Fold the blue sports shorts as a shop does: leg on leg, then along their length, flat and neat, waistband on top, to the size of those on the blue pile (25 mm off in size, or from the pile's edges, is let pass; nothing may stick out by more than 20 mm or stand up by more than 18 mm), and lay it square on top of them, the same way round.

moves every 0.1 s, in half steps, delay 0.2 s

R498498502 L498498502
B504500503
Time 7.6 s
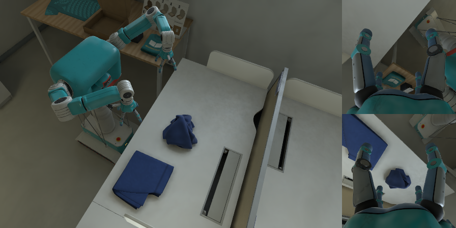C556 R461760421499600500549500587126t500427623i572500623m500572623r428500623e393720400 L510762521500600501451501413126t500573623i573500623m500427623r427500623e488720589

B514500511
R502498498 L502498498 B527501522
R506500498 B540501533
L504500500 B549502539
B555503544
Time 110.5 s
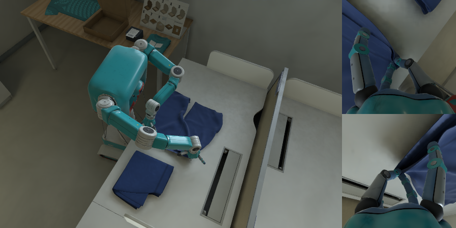C556 R556836389509599504549492587000t500498623i575500622m500505621r417500619e485752381 L480836432482590460455457422000t500495620i576500621m500488627r415500618e527780515

R489510483 L489512483
R494504492500500502500 L492504494
hold
hold
L500498500
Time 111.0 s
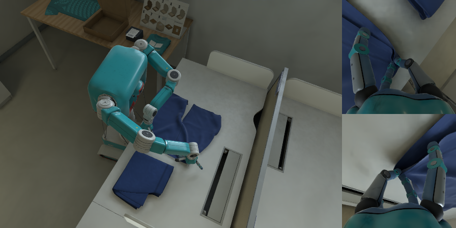C556 R554839385507600505549492587000t500498623i575500622m500505621r417500619e484755379 L478839428482590460455456422000t500495620i576500621m500488627r415500618e523782511

R498496500
Lt500478479i502500499m500546453r499500499
Lt500495493i509500496m500529476r496500497
Lt500519502i515500491m500502493r490500492
Lt500525503i514500491m500491496
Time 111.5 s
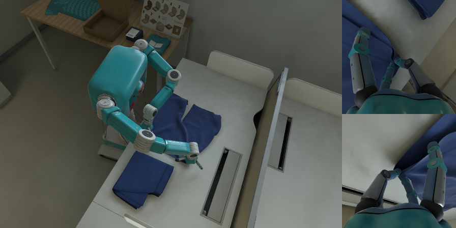C556 R554839385507600505549492587000t500498623i575500622m500505621r417500619e484755379 L478839428482590460455456422000t500496620i578500620m500487627r416500618e523782511

Lt500528504i511500492m500489497
Lt500516502i507500494r495500496
Lt500505501i505500496m500495501
Lt500499501r497500497
Lt500497500r497500497
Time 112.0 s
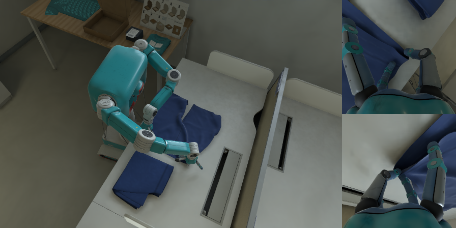C556 R554839385507600505549492587000t500498623i575500622m500505621r417500619e484755379 L478839428482590460455456422032t500524623i594500610m500478622r408500612e523782511

Lr497500497
Lr496500496
hold
hold
L500480500t500497499m500504499
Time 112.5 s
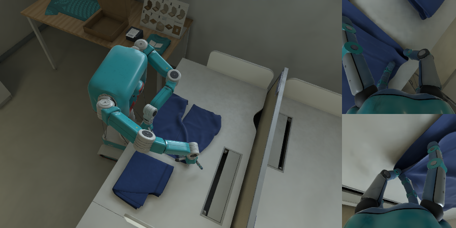C556 R554839385507600505549492587000t500498623i575500622m500505621r417500619e484755379 L478839428482590460455456422030t500522623i596500608m500478623r408500612e523782511

L500462502t500490495i497500503m500515493r497500498
L502450504t500497499i500500501m500505498r496500496e508482504
L508446508502498500500t500491496i497500503m500514493r498500498
L519448519506488500500t500502501i501500499m500499501r498500498
L528454532510480501500t500494498i499500501m500508497r502500502
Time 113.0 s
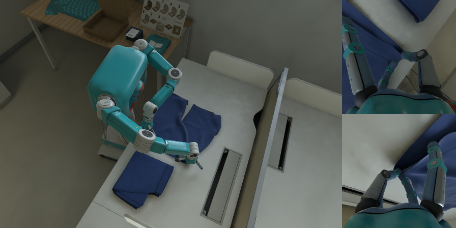C556 R554839385507600505549492587000t500498623i575500622m500505621r417500619e484755379 L479830429482590460456457421013t500515620i595500610m500488619r406500610e525778512

L539460546512478499500t500506503i502500498m500490505r498500499
L551462557512476499500t500505503
L560466566512476501500
L564472570512476501500i503500497
L564478568512476501500r498500498
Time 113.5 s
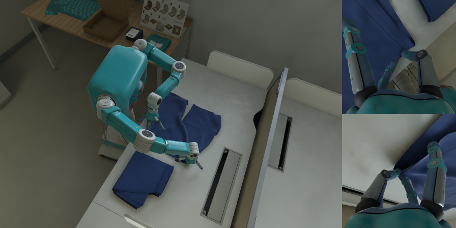C556 R554839385507600505549492587000t500498623i575500622m500505621r417500619e484755379 L492819442490594467474465410021t500518623i594500611m500483622r405500610e533769522

L562484566512476501500
L557488557510476501500i502500498
L549492551510474501500
L546496545508472500500
L546498543506472502500
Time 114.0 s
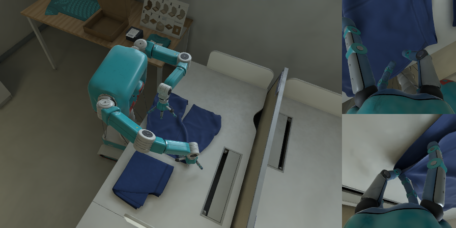C556 R554839385507600505549492587000t500498623i575500622m500505621r417500619e484755379 L509816459496597475497475403024t500518623i594500611m500481623r405500610e541765538

L546498543506472502500
L544498543506472502500
L544498543506474502500
L544498541506474502500i502500498
L542500540506472502500
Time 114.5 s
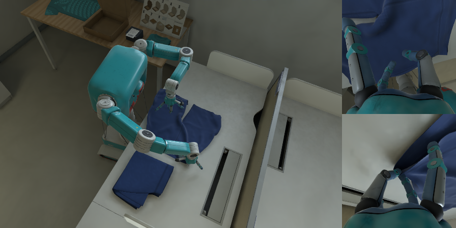C556 R554839385507600505549492587000t500498623i575500622m500505621r417500619e484755379 L522816471500598480523480405024t500518623i594500611m500481623r405500610e544765551

L542500540506472502500
L542500538506472502500i502500498
L542500536506472502500
L540502536506472502500
L538504536506472502500i502500498
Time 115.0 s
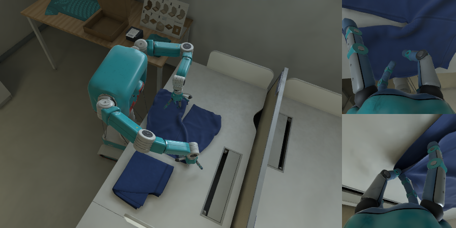C556 R554839385507600505549492587000t500498623i575500622m500505621r417500619e484755379 L534817482502599485548486413024t500519623i592500612m500481623r405500610e545764561

L538504534506472502500
L538504532506472502500i502500498
L538506532506472502500
L538508532506472502500
L534510528504472502500
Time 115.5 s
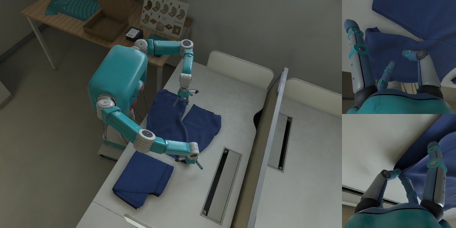C556 R554839385507600505549492587000t500498623i575500622m500505621r417500619e484755379 L545819492502600492570492429024t500519623i590500613m500481623r405500610e545764569

L535510526504472502500
L535512526506472502500
L533514524506472502500
L529514522506474502500
L525512519504478502500
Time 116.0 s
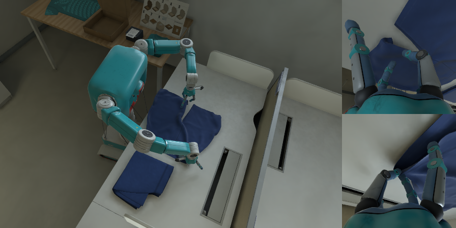C556 R554839385507600505549492587000t500498623i575500622m500505621r417500619e484755379 L555823499501600497587498450024t500519623i590500614m500481623r405500610e545766573

L517508513504484502500
L512506509502488500500
L506502504
L502500502500498500500
hold
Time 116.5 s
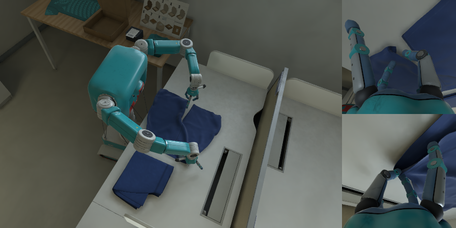C556 R554839385507600505549492587000t500498623i575500622m500505621r417500619e484755379 L559826503500600500593500463024t500518623i590500614m500481623r405500610e544767574

hold
L496496502502500502500t500505500m500495500
L494496502502498504500t500513500m500487500
L492496502502498506500t500520500m500480500
L488498503504498508500t500523500m500476500
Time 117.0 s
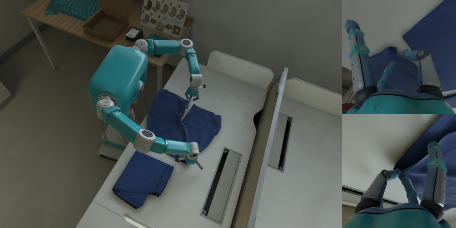C556 R554839385507600505549492587000t500498623i575500622m500505621r417500619e484755379 L559826503498600501593502464033t500524623i590500614m500477623r405500610e545767573

L488498503503496510500
L486500503503494512500m500490500
L486500505503496512500
L486500505503496512500
L486500505503496510500
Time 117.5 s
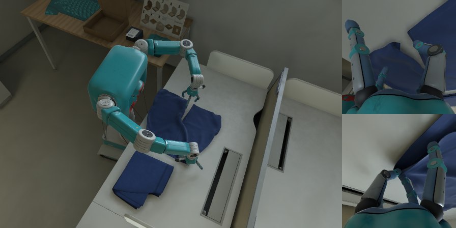C556 R554839385507600505549492587000t500498623i575500622m500505621r417500619e484755379 L556827504488599504594513467079t500546623i590500614m500454623r405500610e545768572

L486502503505496510500
L486504503505496512500
L486504505503494512500
L486504507503494512500
L486504505503496512500
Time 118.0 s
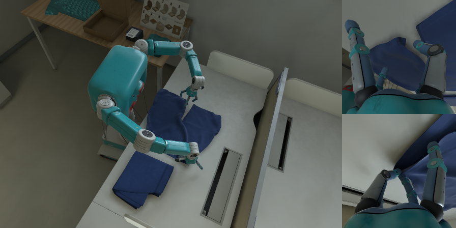C556 R554839385507600505549492587000t500498623i575500622m500505621r417500619e484755379 L552828505478597507593523471079t500547623i590500614m500454623r405500610e545770571

L486504503503496512500
L486506505503496510500
L486510505
L486516505
L486518505
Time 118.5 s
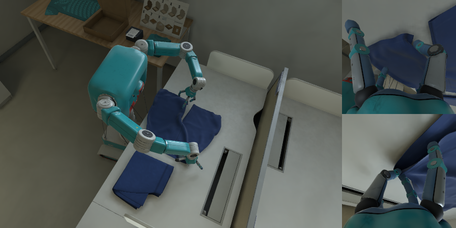C556 R554839385507600505549492587000t500498623i575500622m500505621r417500619e484755379 L548830506467594508591534476079t500547623i590500614m500454623r405500610e545773571

L486520505
L490516503
L492510504
L496504502
hold
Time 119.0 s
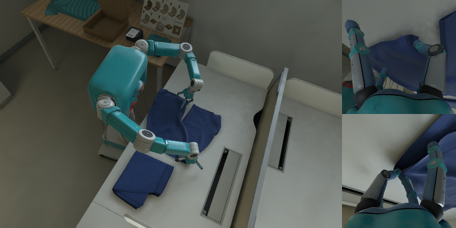C556 R554839385507600505549492587000t500498623i575500622m500505621r417500619e484755379 L545835507467594508591534476079t500547623i590500614m500454623r405500610e544775572

L498498500
hold
hold
L496500502502500500500
L494502502
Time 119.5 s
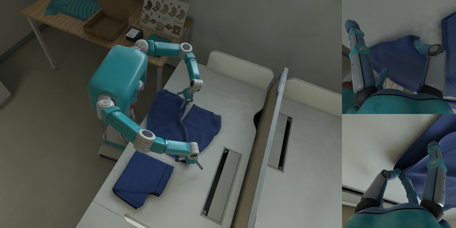C556 R554839385507600505549492587000t500498623i575500622m500505621r417500619e484755379 L545836507467594508591534476079t500547623i590500614m500454623r405500610e544776572

L494504502
L494506502
L496506502
L498504500
L498506500
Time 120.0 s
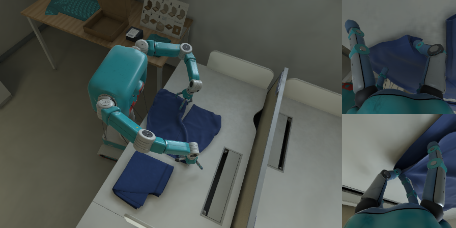C556 R554839385507600505549492587000t500498623i575500622m500505621r417500619e484755379 L544838508467594509591534477079t500547623i590500614m500454623r405500610e544776572

L498506502
L498506502
L498506500
R498496500 L498498500
L498496502
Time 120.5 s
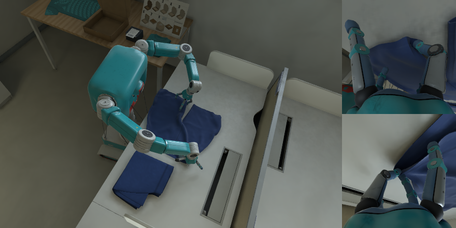C556 R554839385507600505549492587000t500498623i575500622m500505621r417500619e484755379 L544840508468594509591534476078t500546623i590500614m500454623r405500610e544777572

hold
Lt500501500
hold
Lt500501500
hold
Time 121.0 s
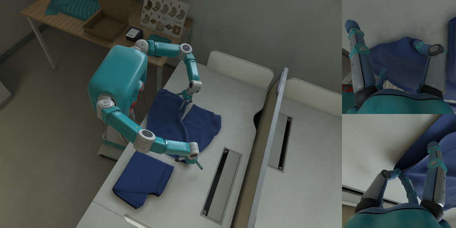C556 R554839385507600505549492587000t500498623i575500622m500505621r417500619e484755379 L544839508467594509591534476079t500546623i590500614m500454623r405500610e544777572

hold
hold
L500500500500500502500t500501500
L504500500
L508502502t500502501
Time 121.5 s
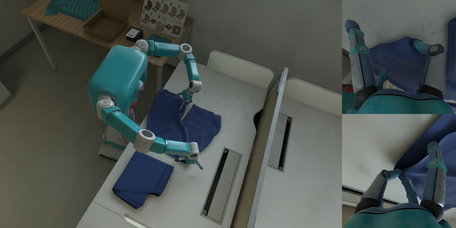C556 R554839385507600505549492587000t500498623i575500622m500505621r417500619e484755379 L544839508467594509591534476079t500546623i590500614m500454623r405500610e544777572

L510502503
L510502505
L512504505t500505500
L514504507
L512504509t500507500
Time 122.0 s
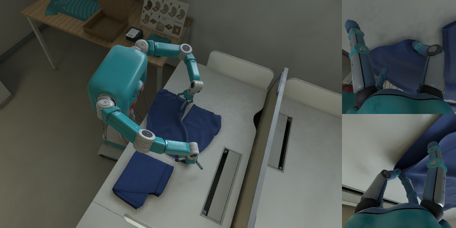C556 R554839385507600505549492587000t500498623i575500622m500505621r417500619e484755379 L547840508467594509591534476076t500543623i590500614m500454623r405500609e544777572

L511504511
L511504511t500508501
L511504511
L509504513
L509506513t500508500
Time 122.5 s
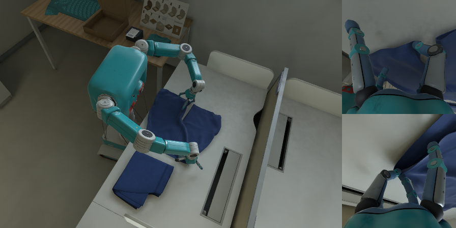C556 R553839385507600505549492587000t500498623i575500622m500505621r417500619e484755379 L550840510467594509591534476078t500545623i590500614m500454623r405500609e544777573

L507506512t500508500
L505504510
L504504508t500508500
L502504506
hold
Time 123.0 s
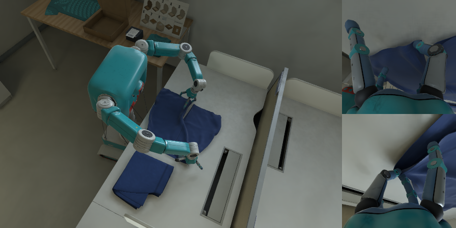C556 R554839385507600505549492587000t500498623i575500622m500505621r417500619e484755379 L552840512467594509591534476079t500547623i590500614m500454623r405500609e544777574

hold
hold
R500492502 L500492504t500495501i506500495m500508500r499500499
R500488502 L500478504t500489500m500512500
R498482504 L500462502t500489500m500512500
R496480504 L498452500500498500500t500488500m500512500
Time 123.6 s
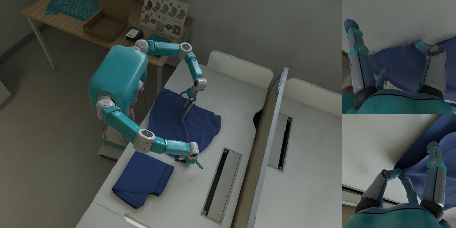C556 R554838385507600505549492587000t500498623i575500622m500505621r417500619e484755379 L552839512467594509591534476075t500546624i592500612m500457623r405500609e544777574

R496486504498500496500 L500454500500488496500t500488500m500512500
R496488506496500492500 L502464500500478492500t500488500m500505500
R496488504495500488500 L508468500499474488500t500494500m500506500
R496488504495500488500 L512468499499472488500t500497499m500506499
R496488504495500490500 L518470497501472488500t500489495i498500501m500519493r501500500
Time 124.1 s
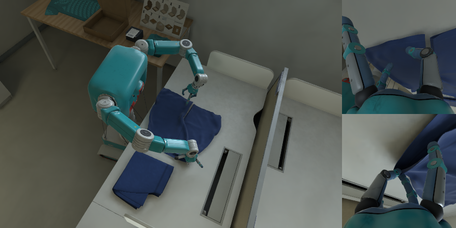C556 R553834386512599503549492587000t500498623i575500622m500505621r417500619e481750378 L554828512471596505595529489040t500526623i596500609m500473623r405500610e544770578

R496488502495500490500 L522474495501472490500t500496499i500500499m500505499r499500499
R494490502497500490500 L528474496501472490500t500491497i498500501m500511495r501500500
R496488504497502488500 L532474496501474488500t500505502i502500498m500492503r498500498
R496490504495502488500 L536476494499474488500t500505502i501500500r497500497
R496492504495500490500 L542480492499472488500r494500495
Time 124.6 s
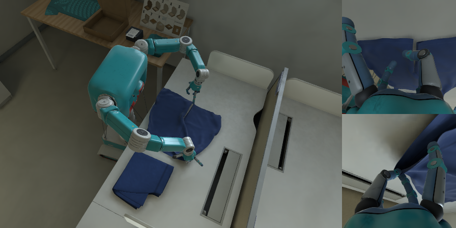C556 R553832387523597498548490587000t500498623i575500622m500505621r417500619e478745376 L561821511481598499597519515019t500518621i594500610m500485620r408500613e544765579

R496492504495500490500 L547482491501472488500i501500500
R496492502495500488500 L551482489501474488500r497500497
R496492502497500488500 L557484489499474488500r499500499
R494494504497500490500 L559486489499472488500r499500499
R496496504495500490500 L563488488501472488500r497500497
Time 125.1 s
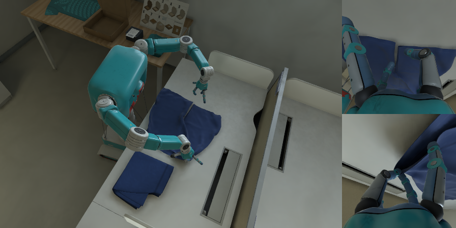C556 R552831387532595494547489587000t500497623i575500622m500505621r417500619e476742375 L574817509492600495592510537033t500524623i595500609m500477623r405500610e544763576

R496494502495502490500 L567488488501474488500r497500497
R496496502495502490500e492500494 L565492488501476490500
R496496502496500492500 L561494487501478490500
R496498502498500494500e491512487 L549494489498482492500r498500498
R498496502498500494500e491508489 L534496494498488494500
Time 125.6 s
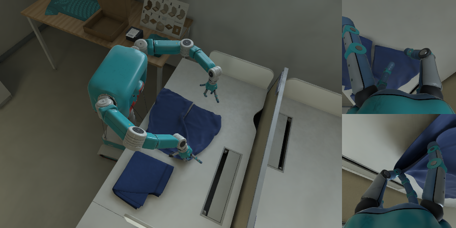C556 R552830388542590490547488588000t500498623i575500622m500505621r417500619e473739374 L594815505504600495579500561034t500524623i595500610m500476623r405500610e545761563

R498496500e496504496 L518496499500494496500
Re498502498 Lr497500497
hold
Lr498500498
hold
